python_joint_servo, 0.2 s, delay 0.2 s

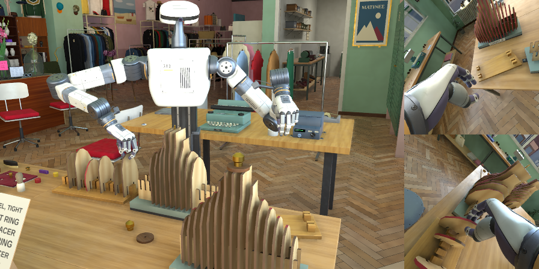R joints 62 67 -83 120 89 -46 -30, 413 -179 180, 0 0 -100, 24 97 0, 17, tips 15 31 124, 23 63 125, 6 63 125, -10 40 67, -22 39 60. L joints 4 43 26 125 44 -100 15, 440 440 293, 0 0 -100, -98 -17 0, 23, tips 15 -28 124, 23 -66 126, 6 -66 125, -10 -40 66, -21 -39 59. Torso joints 769. Base. Camera 1792 227 637, -96 -7 -26, -7 100 -1
right.servo_j([1.086, 1.165, -1.454, 2.099, 1.554, -0.794, -0.523])
right.gripper.move(0.017)
right.move_thumb(0.015, 0.031, 0.124)
right.move_index(0.023, 0.063, 0.125)
right.move_middle(0.006, 0.063, 0.125)
right.move_ring(-0.010, 0.040, 0.067)
right.move_little(-0.022, 0.039, 0.060)
left.servo_j([0.062, 0.748, 0.457, 2.185, 0.763, -1.745, 0.253])
left.gripper.move(0.023)
left.move_thumb(0.015, -0.028, 0.124)
left.move_index(0.023, -0.066, 0.126)
left.move_middle(0.006, -0.066, 0.125)
left.move_ring(-0.010, -0.040, 0.066)
left.move_little(-0.021, -0.039, 0.059)
torso.move(0.769)
base.move(0.000, 0.000, 0.000)

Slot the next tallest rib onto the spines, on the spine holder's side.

right.gripper.move(0.007)
right.move_thumb(0.016, 0.038, 0.124)
right.move_index(0.022, 0.059, 0.125)
right.move_middle(0.004, 0.059, 0.125)
right.move_little(-0.021, 0.039, 0.059)
left.move_thumb(0.015, -0.027, 0.125)
left.move_ring(-0.010, -0.040, 0.067)
